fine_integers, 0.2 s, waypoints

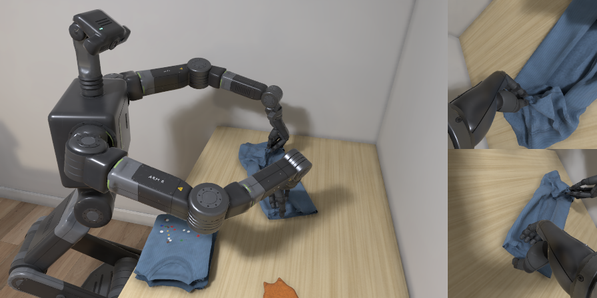R 569 -152 25, 3 -24 -97, -11 96 -24, 47, tips 15 16 124, 21 78 125, 4 78 126, -12 78 121, -28 80 109. L 621 176 53, -42 11 -90, -87 24 43, 0, tips 14 -40 125, 22 -53 126, 5 -50 125, -13 -47 121, -27 -48 110. Base. Camera 300 -960 791, 9 84 -54, 99 -12 -1
56940,-15245,2509,-1758,30940,-3799,4712,1523,1576,12411,2074,7797,12490,396,7778,12581,-1245,7829,12133,-2767,8021,10901,62078,17551,5251,17164,-22463,-5093,0,1431,-3967,12534,2169,-5267,12635,493,-5018,12541,-1275,-4660,12117,-2719,-4844,10950,0,0,0

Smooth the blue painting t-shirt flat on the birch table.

56903,-15317,2314,-1680,30972,-3749,4658,1531,1584,12413,2141,7759,12596,400,7772,12523,-1243,7841,12133,-2762,8063,10904,62335,17873,5132,17336,-22291,-5062,0,1979,-8061,10289,1858,-2840,11526,502,-4017,11988,-1275,-4653,12117,-2707,-4933,10947,68,-2,0
